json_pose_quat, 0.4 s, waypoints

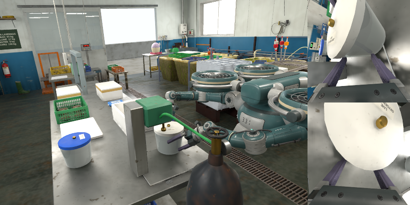R 354 -421 70, 40 28 -87, 92 -13 38, 75. L 379 -262 64, 51 -64 -57, -70 8 -71, 77. Camera 886 580 653, -40 -86 -32, -89 44 -6
{"right": {"position": [0.354, -0.421, 0.070], "rotation": [0.034, 0.710, 0.657, 0.252], "gripper": 0.075}, "left": {"position": [0.379, -0.262, 0.064], "rotation": [0.034, -0.496, 0.735, -0.461], "gripper": 0.077}}

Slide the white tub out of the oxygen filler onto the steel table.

{"right": {"position": [0.350, -0.431, 0.070], "rotation": [0.031, 0.706, 0.661, 0.252]}, "left": {"position": [0.374, -0.256, 0.066], "rotation": [0.028, -0.485, 0.740, -0.466]}}
